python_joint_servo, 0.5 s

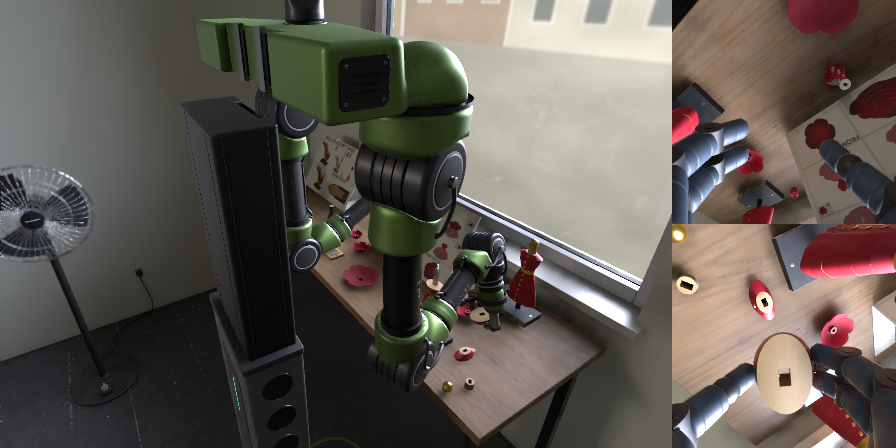R joints -20 -3 112 -22 -110 -58, 462 -96 988, 29 31 -91, 22 90 37, 41, tips 0 -30 145, 12 28 147, -12 28 147. L joints 5 -6 121 -21 -80 -135, 477 279 1032, 13 -11 -99, 64 77 0, 55, tips 0 37 145, 12 -35 147, -12 -35 147. Torso joints 777. Base. Camera -261 -643 1737, 41 77 -49, 88 -48 -2
right.servo_j([-0.349, -0.055, 1.955, -0.386, -1.918, -1.008])
right.gripper.move(0.041)
right.move_thumb(0.000, -0.030, 0.145)
right.move_index(0.012, 0.028, 0.147)
right.move_middle(-0.012, 0.028, 0.147)
left.servo_j([0.091, -0.113, 2.120, -0.372, -1.391, -2.348])
left.gripper.move(0.055)
left.move_thumb(0.000, 0.037, 0.145)
left.move_index(0.012, -0.035, 0.147)
left.move_middle(-0.012, -0.035, 0.147)
torso.move(0.777)
base.move(0.000, 0.000, 0.000)

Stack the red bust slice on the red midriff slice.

right.servo_j([-0.487, 0.018, 2.127, -0.461, -1.838, -1.812])
right.gripper.move(0.026)
right.move_thumb(0.000, -0.017, 0.142)
right.move_index(0.012, 0.017, 0.144)
right.move_middle(-0.012, 0.017, 0.144)
left.move_thumb(0.000, 0.037, 0.146)
